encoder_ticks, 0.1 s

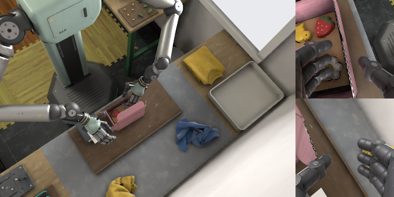R joints 49 56 -89 119 6 -39 116, 585 -111 162, 74 40 -54, 67 -48 57, 37, tips 0 -28 145, 23 27 147, 0 27 147, -23 27 147. L joints 46 51 -79 102 -44 4 102, 445 86 52, -3 -67 -74, -92 31 -25, 39, tips 0 29 145, 23 -27 147, 0 -27 147, -23 -26 146. Torso joints 816. Base. Camera 837 -249 1484, -21 29 -93, 60 79 11
2610,2688,1032,3398,2116,1609,3363,37,0,-28,145,23,27,147,0,27,147,-23,27,147,2575,2627,1152,3204,1548,2088,3205,39,0,29,145,23,-27,147,0,-27,147,-23,-26,146,816,0,0,2048

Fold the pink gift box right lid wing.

2600,2685,1029,3413,2132,1592,3348,38,0,-29,145,23,27,147,0,27,147,-23,27,147,2576,2621,1149,3193,1542,2093,3206,38,0,30,145,23,-27,147,0,-27,147,-23,-27,148,815,0,0,2048
